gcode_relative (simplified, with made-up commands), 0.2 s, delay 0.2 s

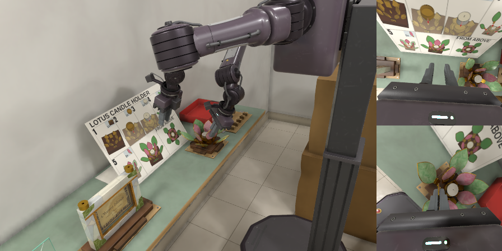R 377 90 96, 46 8 -88, 76 -56 34, 2. L 482 260 222, 35 0 -94, 0 -100 0, 24. Base. Camera -143 982 713, 51 -71 -48, -84 -54 -9

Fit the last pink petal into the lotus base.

T1 G91 G1 X1.2 Y-1.1 Z-4.3 A0.0 B0.0 C0.0 S0.0
